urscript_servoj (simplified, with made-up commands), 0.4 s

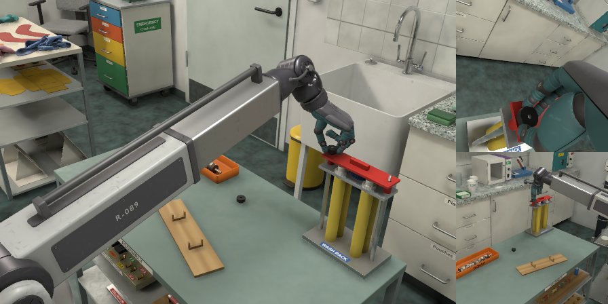R joints -22 101 235 -28 -75 49, 807 235 271, 1 0 -100, 90 -44 1, 18, tips 13 31 121, 23 65 123, 6 63 122, -8 29 64, -17 31 56. Torso joints 686. Base. Camera 147 -568 818, 37 79 -49, 91 -41 2
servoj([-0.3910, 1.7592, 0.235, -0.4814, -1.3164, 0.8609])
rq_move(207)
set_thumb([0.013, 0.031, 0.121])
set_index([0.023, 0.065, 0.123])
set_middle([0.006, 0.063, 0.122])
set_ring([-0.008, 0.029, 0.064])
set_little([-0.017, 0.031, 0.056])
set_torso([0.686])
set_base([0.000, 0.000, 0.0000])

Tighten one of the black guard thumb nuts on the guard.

servoj([-0.3691, 1.7651, 0.225, -0.3970, -1.2429, 0.6851])
rq_move(200)
set_thumb([0.013, 0.030, 0.121])
set_index([0.023, 0.066, 0.123])
set_middle([0.006, 0.064, 0.121])
set_little([-0.018, 0.031, 0.056])
set_base([0.000, 0.000, 0.0003])
